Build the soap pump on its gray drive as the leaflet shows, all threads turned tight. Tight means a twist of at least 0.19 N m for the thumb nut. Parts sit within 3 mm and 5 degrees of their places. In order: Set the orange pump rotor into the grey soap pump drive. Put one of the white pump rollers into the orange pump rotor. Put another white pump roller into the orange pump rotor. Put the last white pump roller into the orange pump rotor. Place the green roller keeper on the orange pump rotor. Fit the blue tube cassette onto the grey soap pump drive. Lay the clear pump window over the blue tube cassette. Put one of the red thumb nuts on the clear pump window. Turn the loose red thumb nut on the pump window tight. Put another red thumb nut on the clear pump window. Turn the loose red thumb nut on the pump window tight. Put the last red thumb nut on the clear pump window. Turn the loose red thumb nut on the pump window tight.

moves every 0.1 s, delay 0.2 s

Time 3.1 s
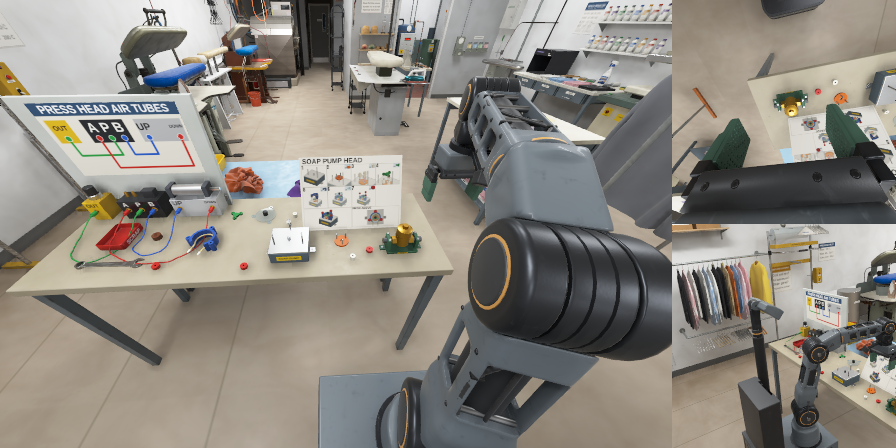C543 R568576358500600500400500496094e546540277 E497542

hold
B500500502
B502500506
B503500513
B505500520
B507500527
R499500500 B508500533
B509500538
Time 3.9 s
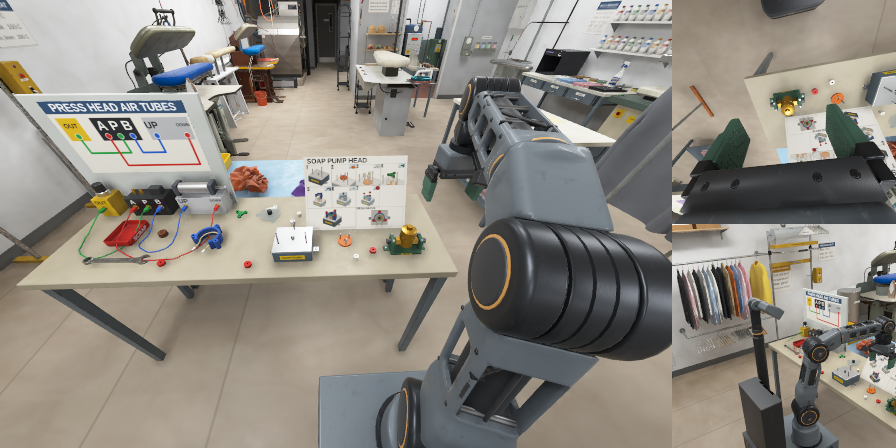C543 R568576358499600500400499496094e546540277 E497542

B511500544
B513501550
B514501556
B516501560
B517501563
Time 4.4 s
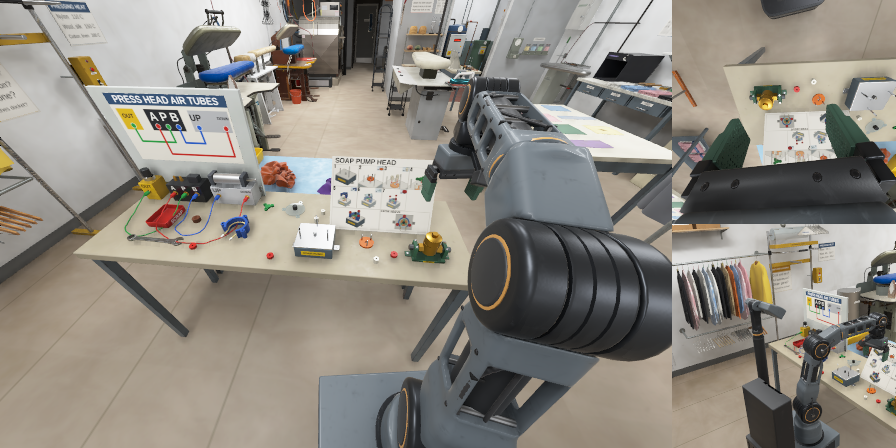C543 R568576358500600500400500496094e546540277 E497542

R500500501 B518501568
B518501573
R499500500 B519501577
B520502581
B521502583
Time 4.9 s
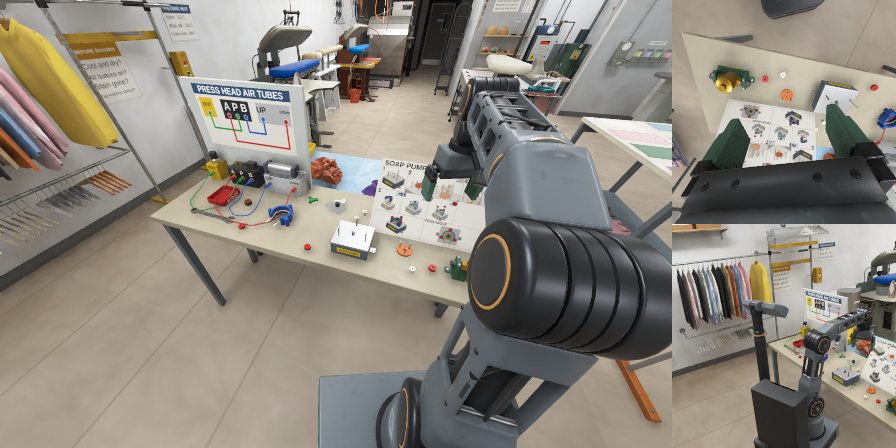C543 R568576358500600500400500496094e546540277 E497542

B522502584
B522502585
B522502587
B523502589
B523502588
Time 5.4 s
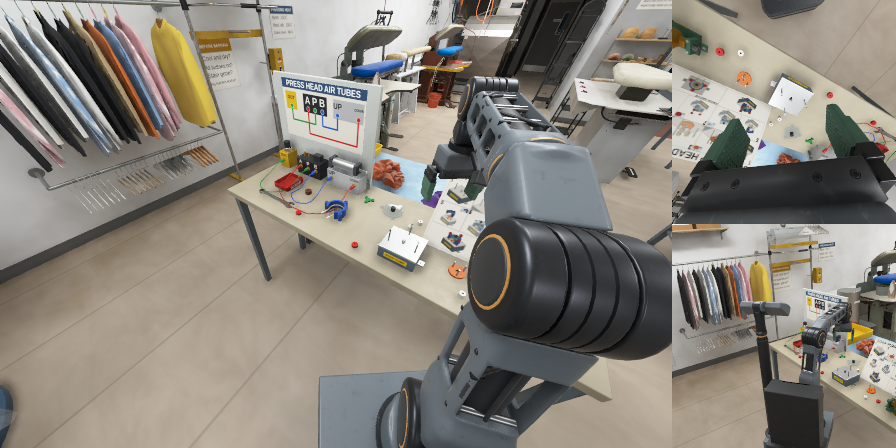C543 R568576358500600500400500496094e546540277 E497542

B523502589
B523502589
B522502587
B522502585
B521502583
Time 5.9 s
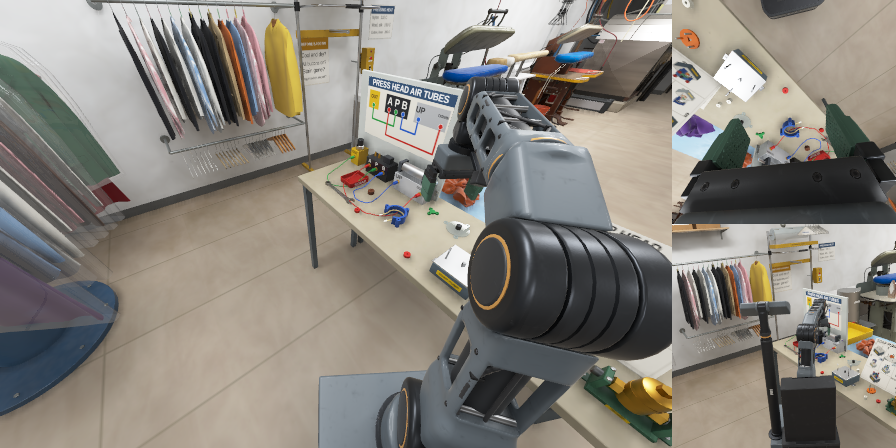C543 R568576358500600500400500496094e546540277 E497542

B520502580
B520502578
B519502574
B518502569
B517502566
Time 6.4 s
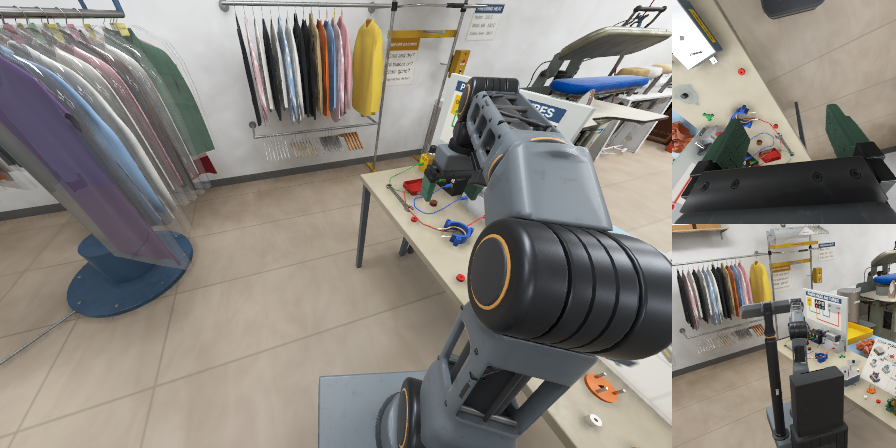C543 R568576358500600500400500496094e546540277 E497542

B516502562
B514501556
B513501551
B512501546
B511501542
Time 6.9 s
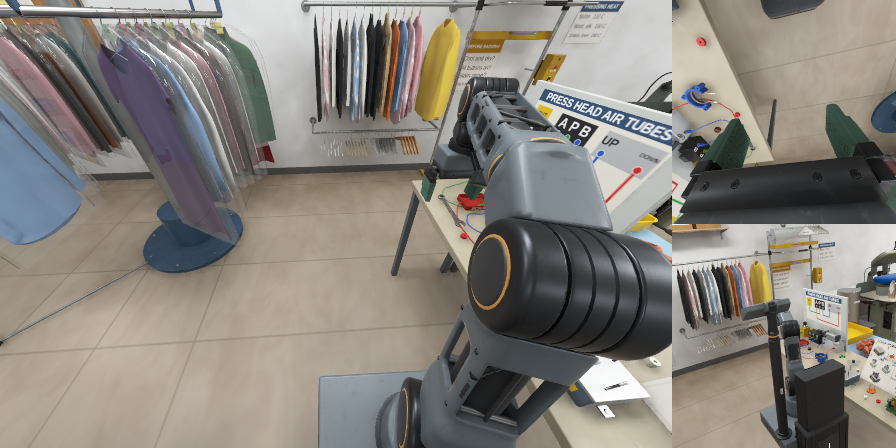C543 R568576358500600500400500496094e546540277 E497542

R501500500 B509501535
B507501529
B505501523
B504501517
R501499499 B502501510
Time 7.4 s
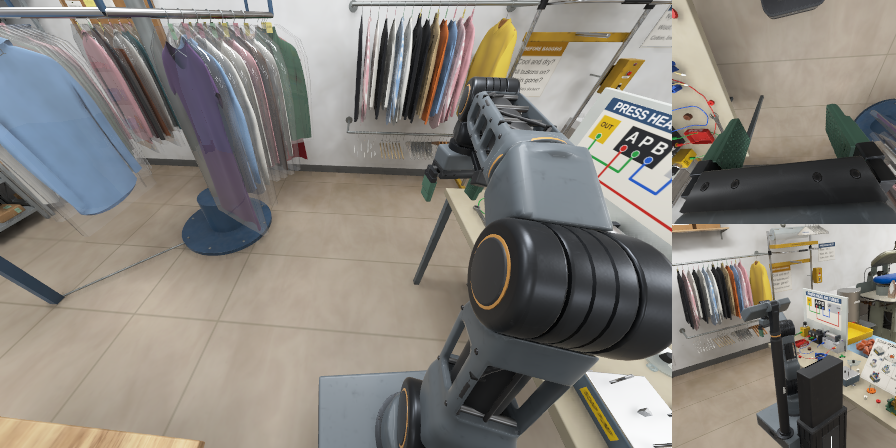C543 R568576358500600500400500496094e546540277 E497542

B501501503
B501501496
R500500500 B503501487
B506501477
B508501467
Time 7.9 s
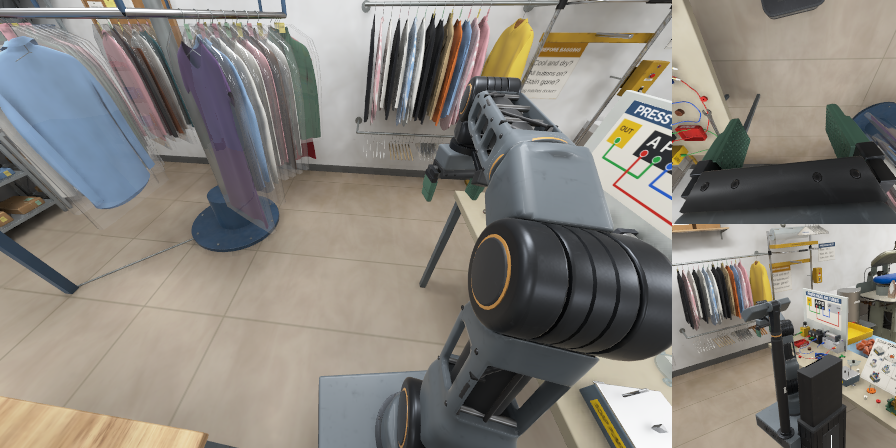C543 R568576357500600500400500497094e546540277 E497542

B510500457
R501500500 B512500449
B514500442
B516500435
B518499427
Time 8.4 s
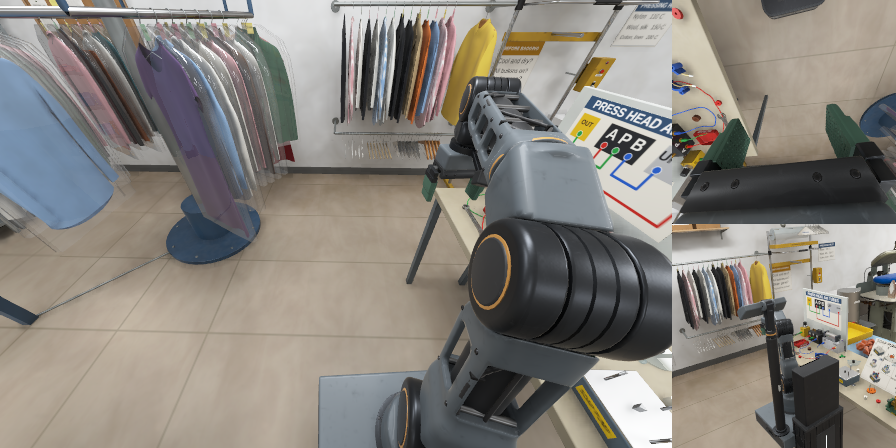C543 R568576357500600500400500496094e547540277 E497542

B519499421
R501500500 B520499416
B522499412
B522498409
B523498405
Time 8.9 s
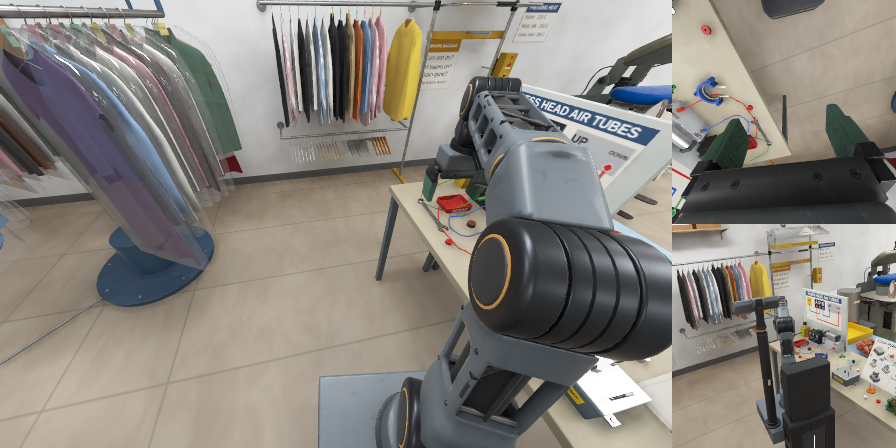C543 R569576357500600500400500496094e547540277 E497542

B523498404
B523498406
B523498406
B523498408
B522498412
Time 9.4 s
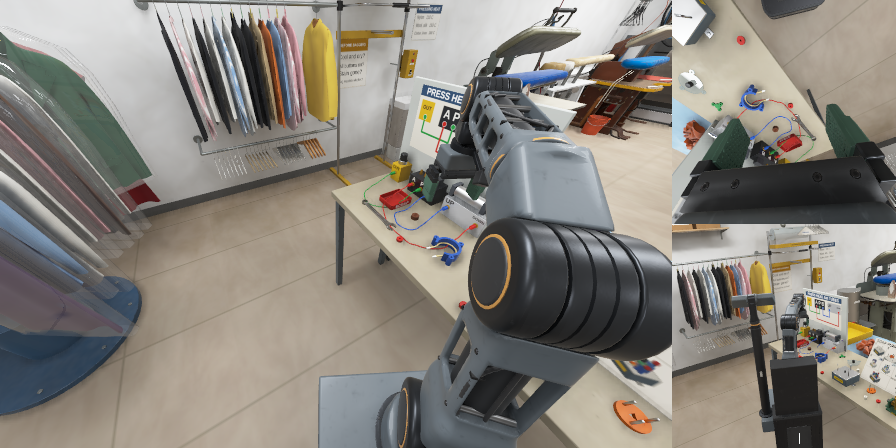C543 R569576357500600500400500497094e547540277 E497542

B521498416
B520498420
B518498426
B516498433
B515498442
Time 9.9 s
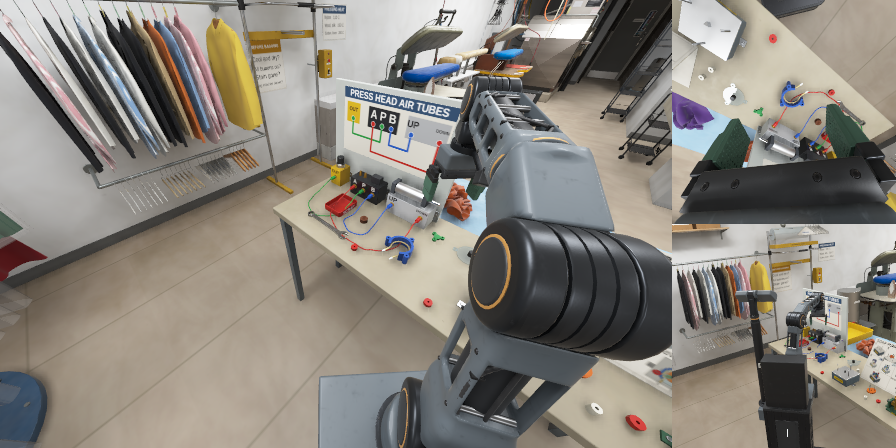C543 R569576357500600500400499497094e547540277 E497542

B513499450
B511499458
R499500499 B509499467
B507499476
B504499485
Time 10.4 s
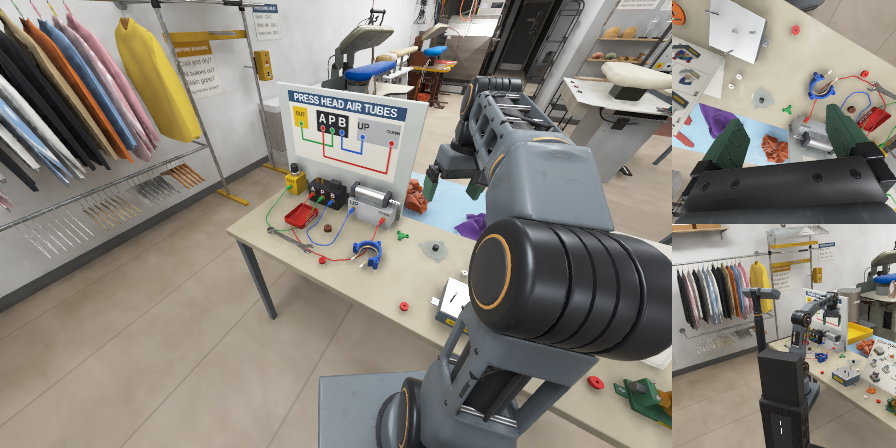C543 R569576357499600500400499496094e547540277 E497542

R499500500
hold
hold
hold
hold
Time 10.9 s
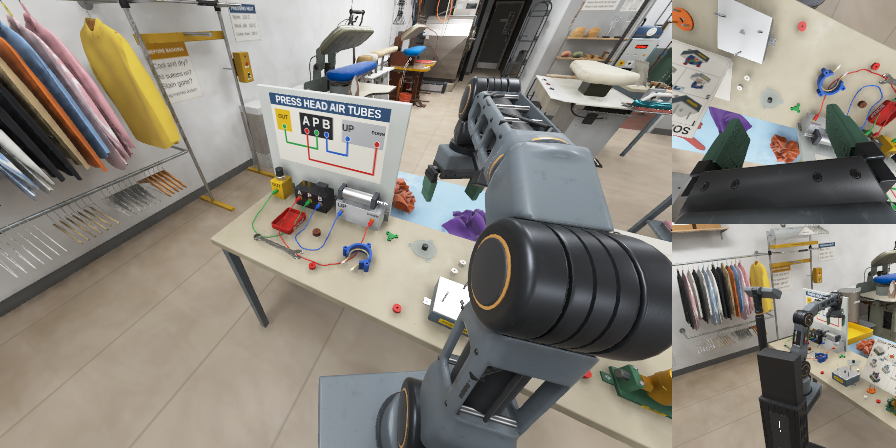C543 R568576358500600500400499496094e546540277 E497542

B500500500 E499500
E484501
E456503
E422505
E392507
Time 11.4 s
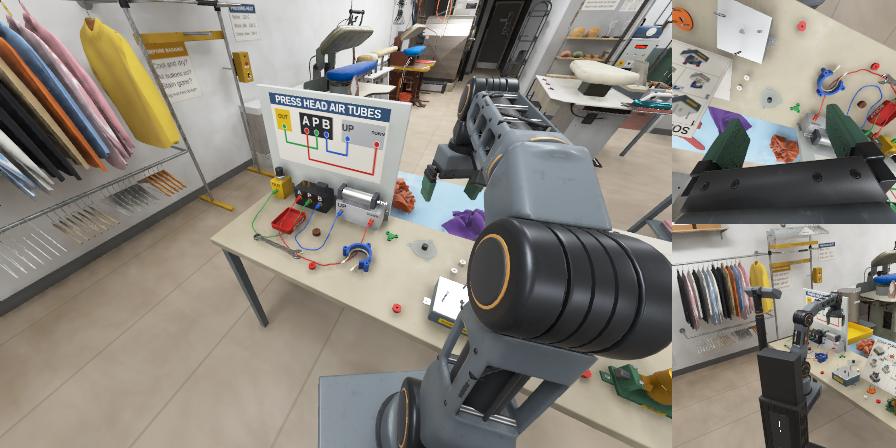C543 R567576358500600500400500495094e546540277 E497542

E374508
E374509
E391508
E425505
hold
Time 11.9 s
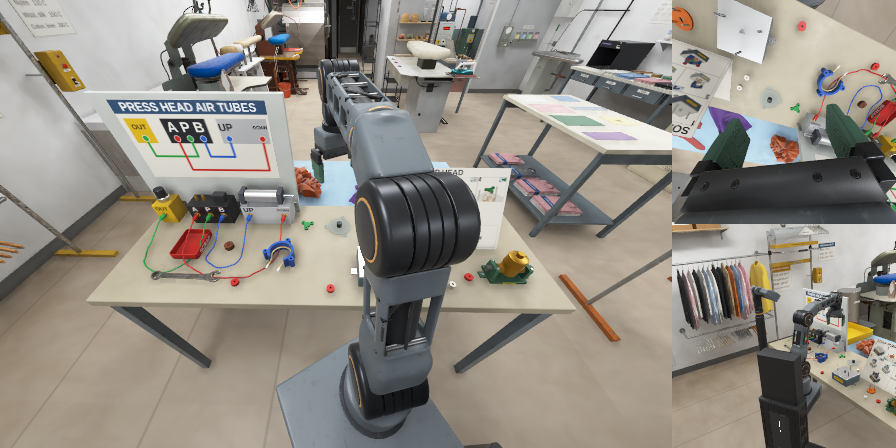C545 R495575374500600499416500447094e517540294 E467544

hold
hold
hold
hold
hold
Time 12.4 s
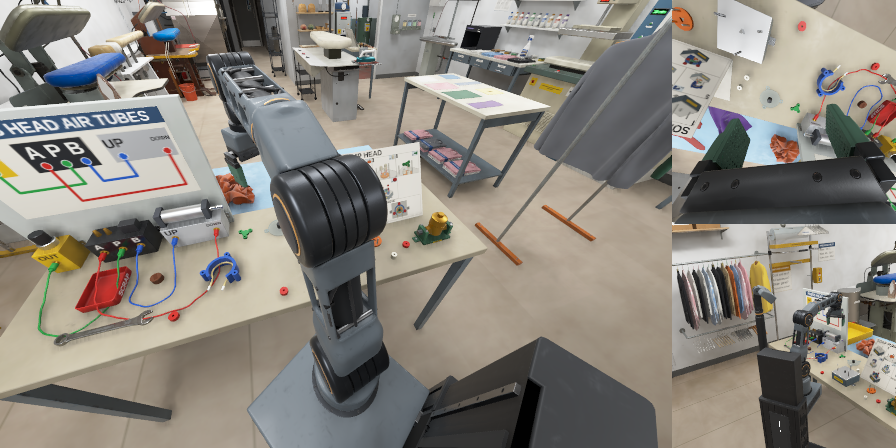C546 R458575368500600499432500427094e500539296 E452545

R501500500
R509498503500501500500
R520496506500502500500
R533502509500508500500
R542512512500514500482
R548520514500519500500
R550524515500522500500
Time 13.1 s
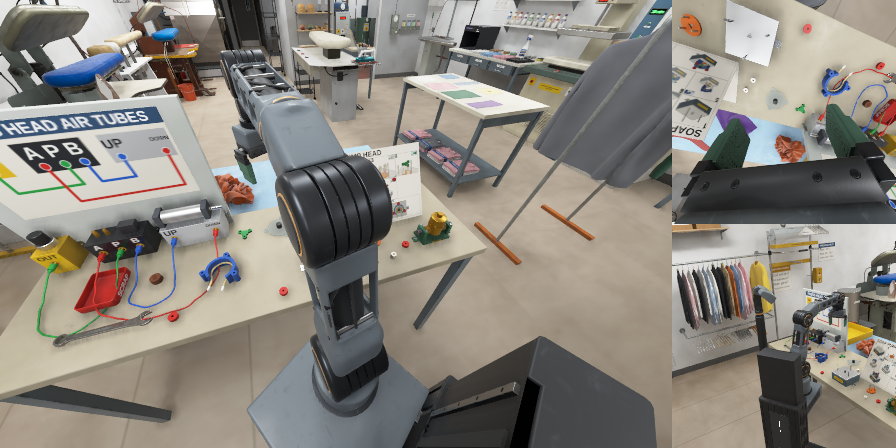C546 R466575370500600499429499430094e502539295 E452545

R550527514500524499500
R549529514500524499500
R548531514501524499500
R546533514501524499500
R544535513500524499500
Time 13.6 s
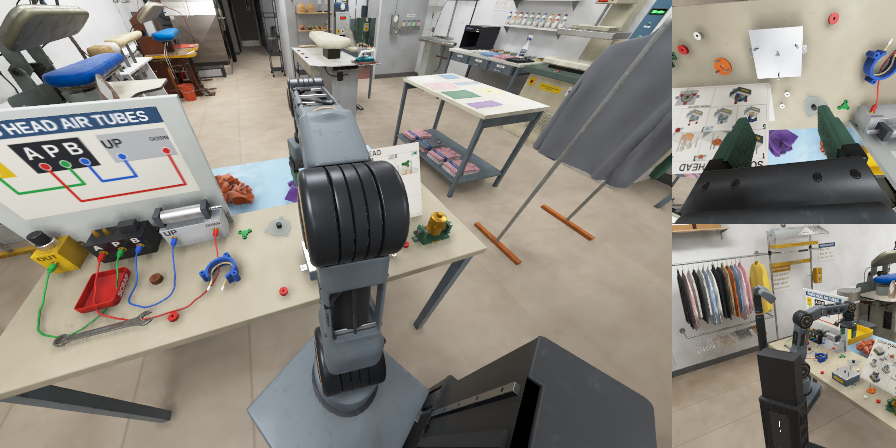C546 R491587377499600499407499462076e506539294 E452545

R543537513500524500500
R543540512500525500500
R541541512501525499500
R538543511500524499500
R535545511500524499500
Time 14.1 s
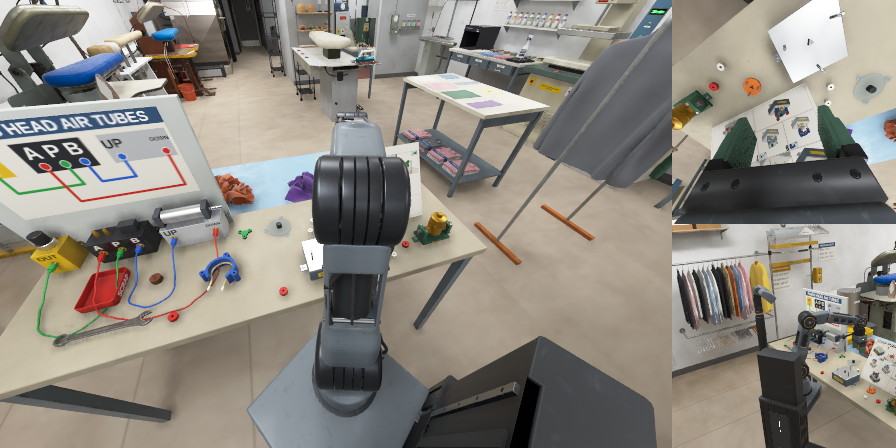C546 R514606383499600499400499505076e509540300 E452545

R533548510500524500500
R530549509501524500500
R525552508501524499500
R520552507501522499500
R514548505500517500500
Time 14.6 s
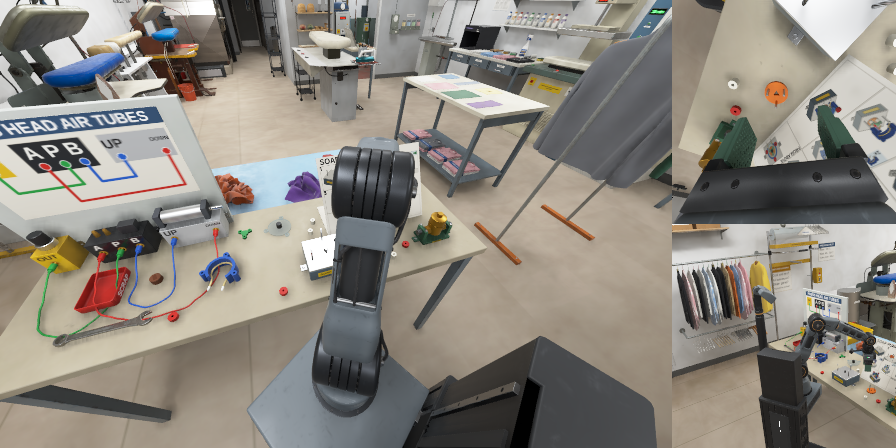C546 R533630388499600499412500547076e515545313 E452545

R509541503500510500500
R504532502501505499500
R501523501
R500512500
hold
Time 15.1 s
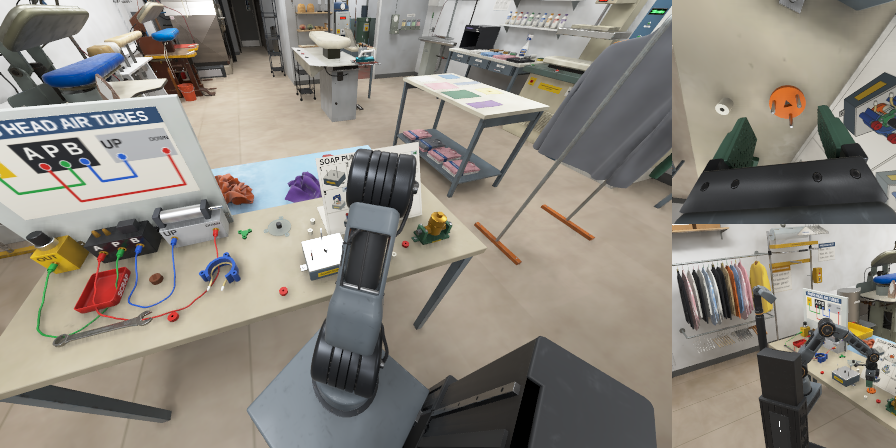C546 R540653390500600500427500568076e521552325 E452545

hold
hold
R500507502
R500514504499499501500
R500520505
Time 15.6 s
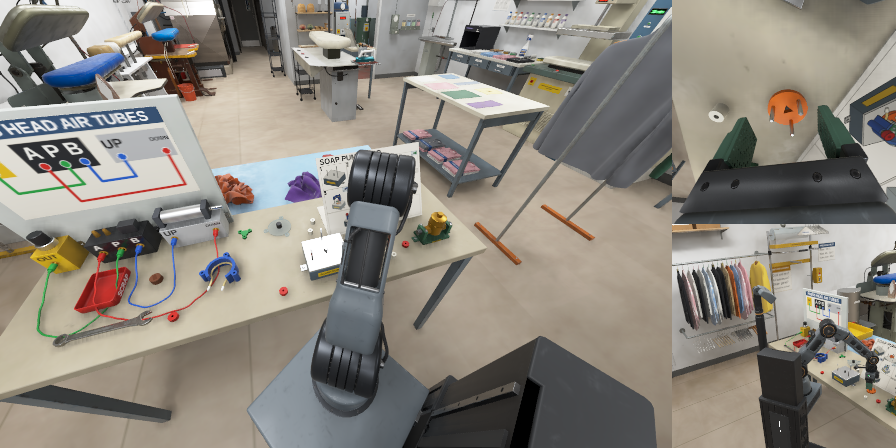C546 R540656390500600500427500568076e521553326 E452545

R501520504
R500517502
R500513501
hold
R500502500
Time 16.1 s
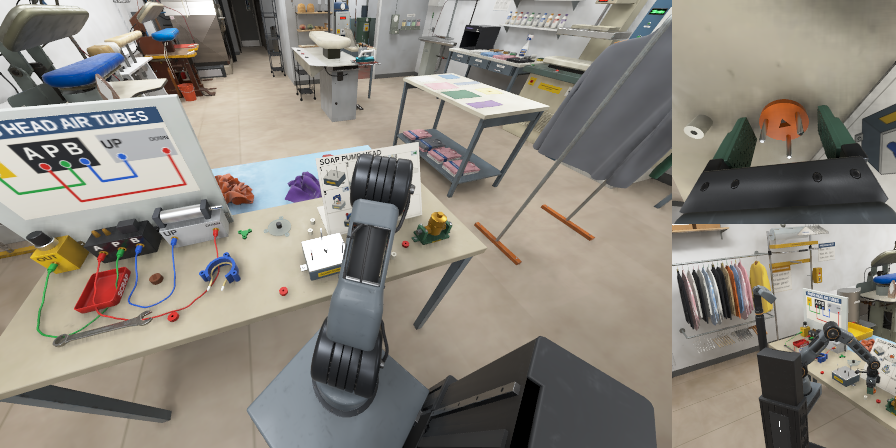C546 R540665392499600499426500568076e523557332 E452545

hold
R500500500500499500471
hold
hold
hold
hold
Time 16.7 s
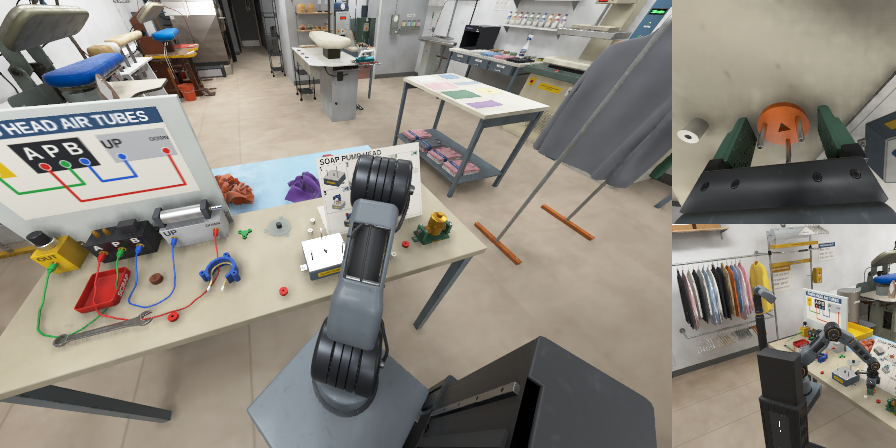C546 R540666392500600499426500567076e523558333 E452545

hold
hold
hold
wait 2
R500490499
R499479499500501500500
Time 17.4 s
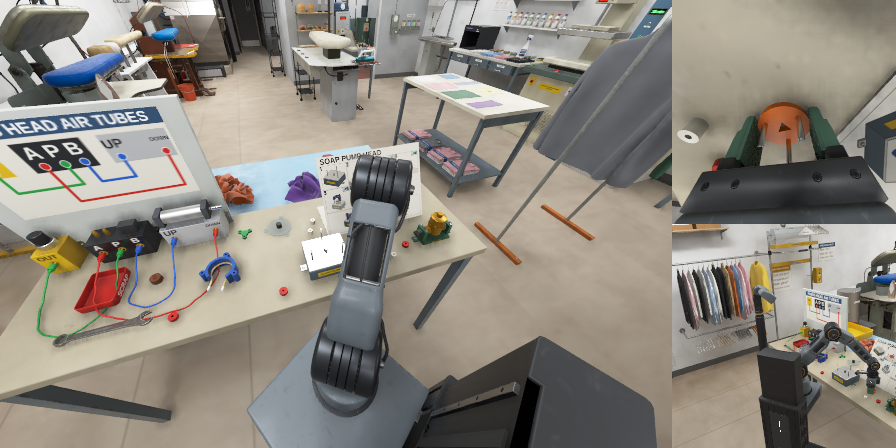C546 R540666392499600500426500567056e523558333 E452545

R495467497500506500500
R489461495500513500500
R481457490500520500500
R475458486500524500500
R469460483500526500500
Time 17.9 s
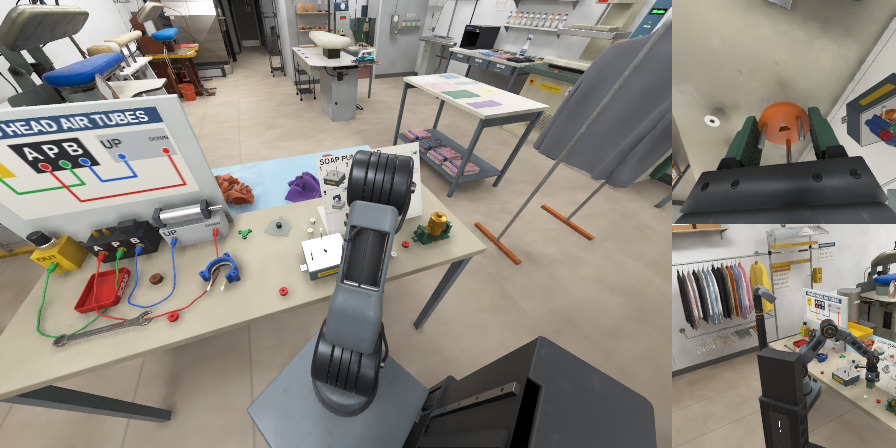C546 R538654391500600500432500574056e520552326 E452545

R465464481500527501500
R461470479500527501500
R459475477500527501500
R456481476499527500500
R455489475499527500500
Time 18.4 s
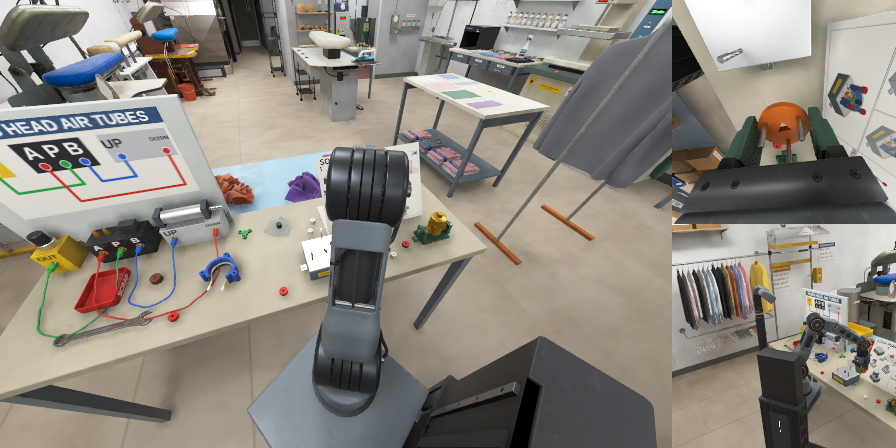C546 R522635382500600501472499596056e512543309 E452545

R456503477500527501500
R461515479500525501500
R472525485500519501500
R484529492500512501500
R493527496500506501500
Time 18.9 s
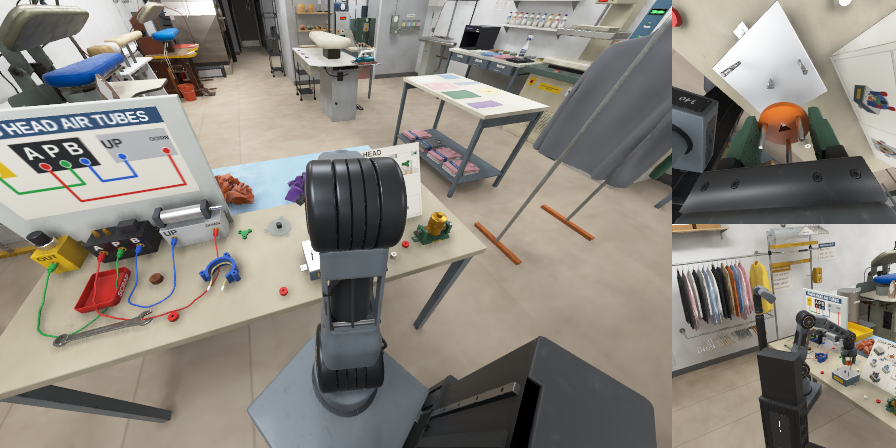C546 R499632371500600501519499598056e507539297 E452545

R497520499
R499510500
R500503500
hold
hold
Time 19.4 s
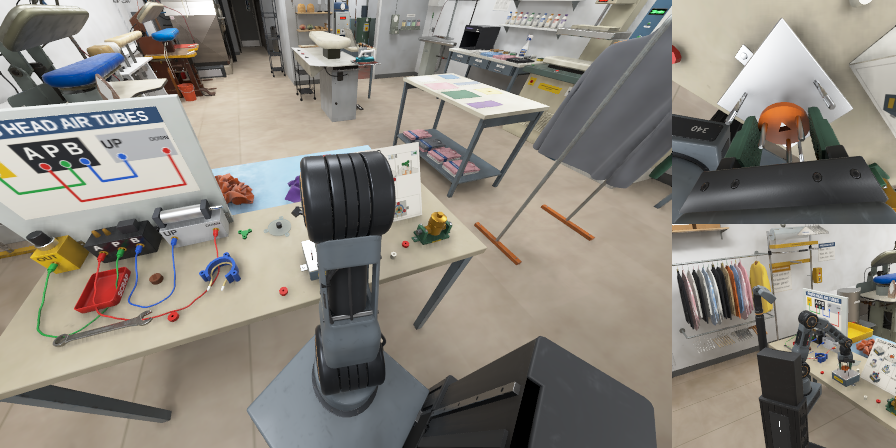C546 R495643368499600500530500595056e505541302 E452545

R501501500
R501503500
R501505499499500500500
R500505499
R500505500
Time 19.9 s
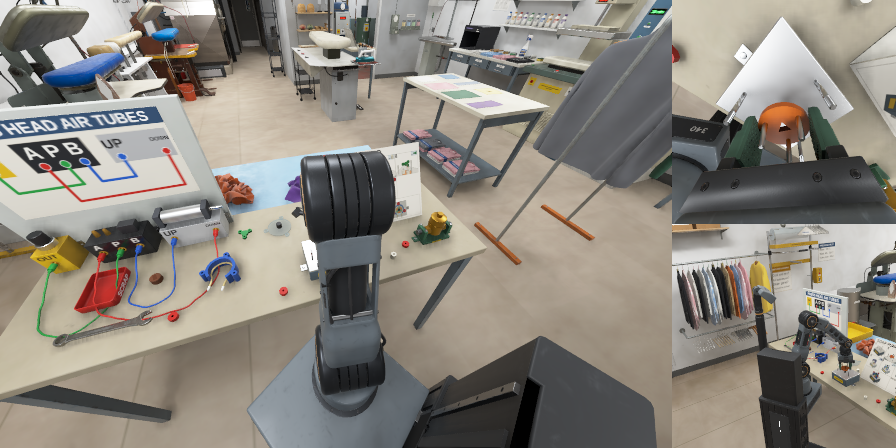C546 R495644368499600501530500595056e505541302 E452545

R500505500
R500505500
R500505500
R500505500
R500505500
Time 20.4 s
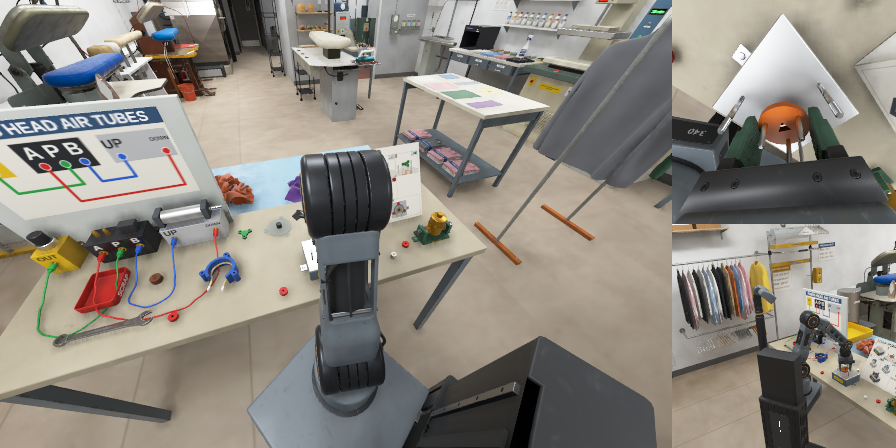C546 R495647368499600500530500595056e505541304 E452545

R500505500
R500505500
R500505500
R500505500
R500504500
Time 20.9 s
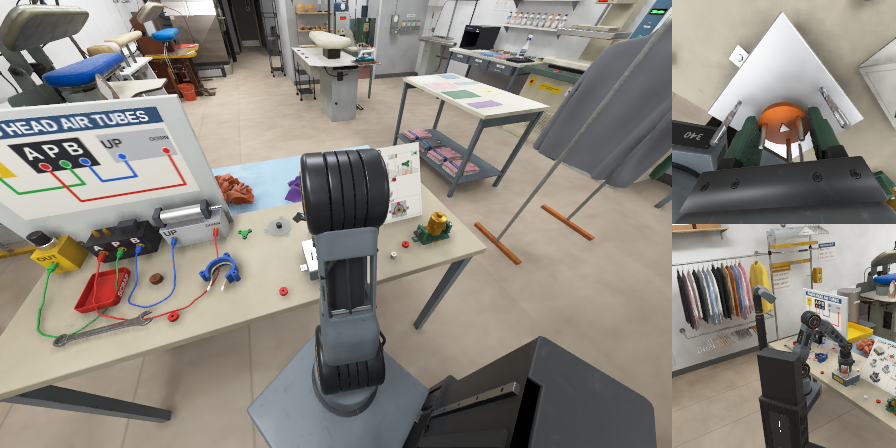C546 R495649368499600500530500595056e504542306 E452545

R500503500
R500502500
hold
hold
R500501500500500500510
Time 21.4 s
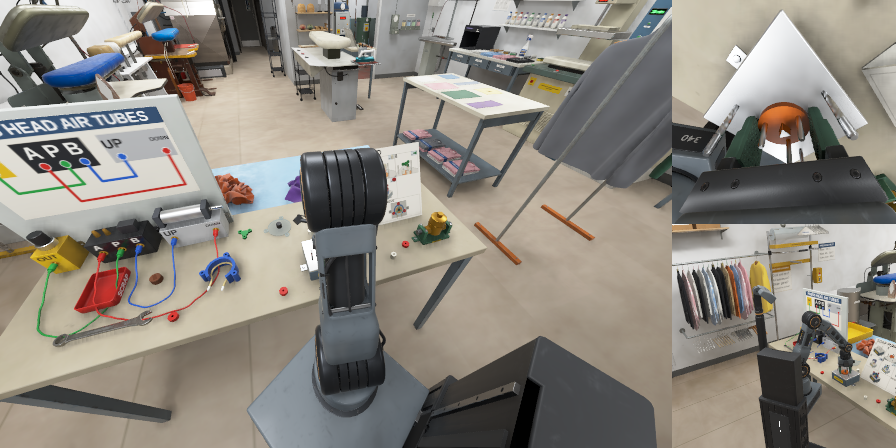C546 R495651368500600500530500595056e504542308 E452545

R500501500500500500508
hold
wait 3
R500497500
R500487500
R501475500
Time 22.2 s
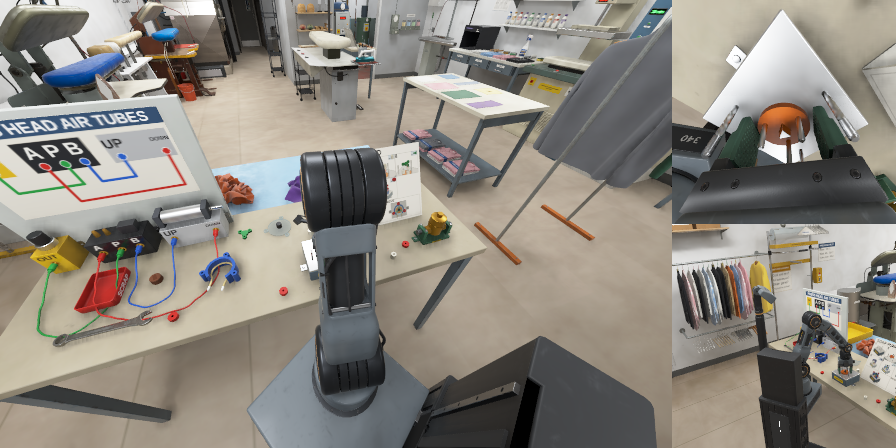C546 R495651368500600500530500595066e504542308 E452545

R503463500500499500500
R509459500500496499500
R525465502500489499500
R542476504500481500474
R552491505499477500500
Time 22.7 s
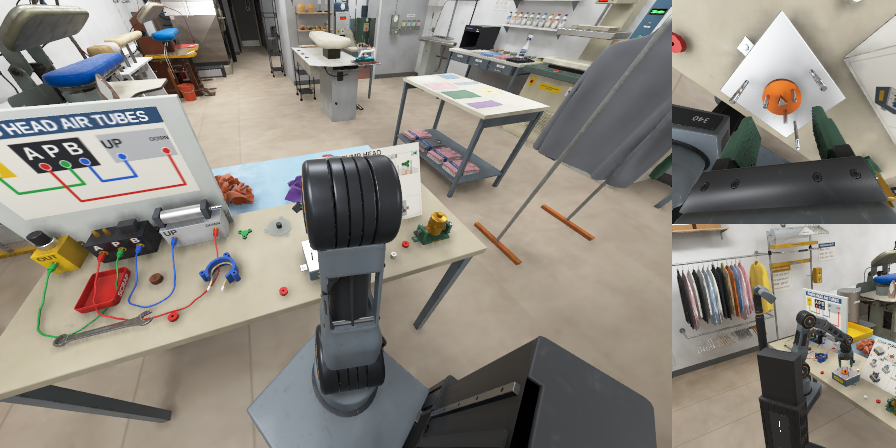C546 R498636368500600500526500597064e506540299 E452545

R555502505499476500500
R555511504500476499500
R554516504500476499500
R552521505500476499500
R551524505500476499500
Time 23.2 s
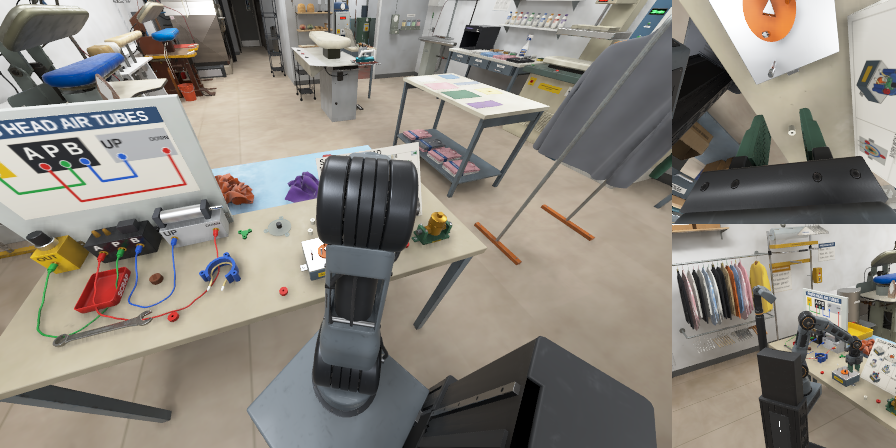C546 R525634370499600500486500599038e511540298 E452545

R549528504500477499500
R544530503500478499500
R535530503500483499500
R525528503500488499500
R515524502
